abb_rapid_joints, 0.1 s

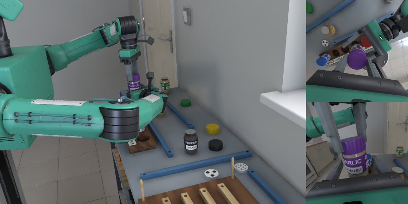R joints 86 10 -105 87 13 44 -112, 463 226 201, -49 87 -1, 87 49 -1, 84. L joints 100 50 -79 120 104 -103 -127, 471 212 263, 1 1 -100, -33 -94 -1, 52. Torso joints 536. Base. Camera 585 -1003 639, -3 92 -38, 100 0 -9
T_ROB_R: MoveAbsJ [86.2,10.1,-104.5,86.9,12.8,43.7,-111.9], vmax, fine, tool0;
T_ROB_R: g_MoveTo 84.4;
T_ROB_L: MoveAbsJ [99.7,50.3,-78.6,120.0,104.4,-103.3,-127.4], vmax, fine, tool0;
T_ROB_L: g_MoveTo 52.4;
Set_torso [536.1];
Set_base [0.0,0.0,0.0];

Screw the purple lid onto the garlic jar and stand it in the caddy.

T_ROB_R: MoveAbsJ [86.3,11.7,-104.7,87.0,12.3,45.2,-111.6], vmax, fine, tool0;
T_ROB_L: MoveAbsJ [99.7,50.4,-78.5,120.1,104.6,-103.4,-126.9], vmax, fine, tool0;
T_ROB_L: g_MoveTo 42.8;
